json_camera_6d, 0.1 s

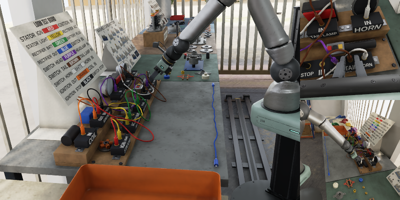R 2 -99 1448, -61 65 46, 25 -39 89, 20. Base. Camera 527, -5 -92 -39
{"arm": {"position": [0.002, -0.099, 1.448], "rotation": [-0.755, -0.652, -0.073, 0.249, -0.388, 0.887], "gripper": 0.020}, "base": [0.000, 0.000, 0.000]}

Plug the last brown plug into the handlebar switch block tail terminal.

{"arm": {"position": [0.007, -0.116, 1.440], "rotation": [-0.774, -0.630, -0.067, 0.237, -0.385, 0.892], "gripper": 0.020}, "base": [0.000, 0.000, 0.000]}
